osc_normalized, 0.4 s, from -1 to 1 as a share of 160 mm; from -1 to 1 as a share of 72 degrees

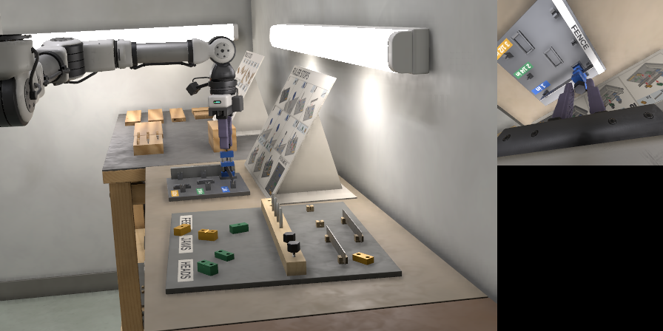R 677 384 101, 0 0 -100, 36 93 0, 22. Base. Camera 511 -1314 404, 12 97 -21, 99 -14 -5

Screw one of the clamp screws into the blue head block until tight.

[0.000, 0.000, 0.000, 0.000, 0.000, -0.002, 0.71, 0.000, 0.000, 0.000]
